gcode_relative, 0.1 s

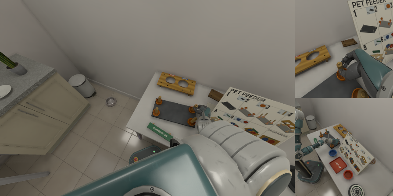R 265 -454 82, 70 -2 -71, 0 -100 3, 11, tips 17 34 123, 23 62 126, 6 58 124, -10 43 56, -22 42 51. Base. Camera 108 -23 726, 48 -18 -86, -35 -94 0

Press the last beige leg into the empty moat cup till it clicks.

G91 G1 X0.0 Y0.0 Z0.0 A0.0 B0.0 C0.0 S0.0
